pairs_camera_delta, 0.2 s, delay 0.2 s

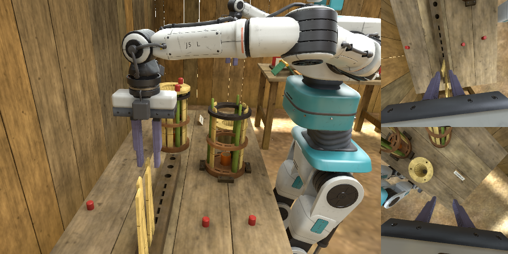R 204 -325 1360, -2 91 41, -44 -38 81, 54. L -97 79 637, -1 91 41, 100 5 -7, 28. Base. Camera 608, 2 -91 -41

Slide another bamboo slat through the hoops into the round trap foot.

R: position x=+0 y=+0 z=+0 | L: position x=+1 y=+0 z=+1 rotation rx=+0.0 ry=+0.1 rz=+0.1 grip=-28 | base forward=+0 left=+0 turn_left=+0.0
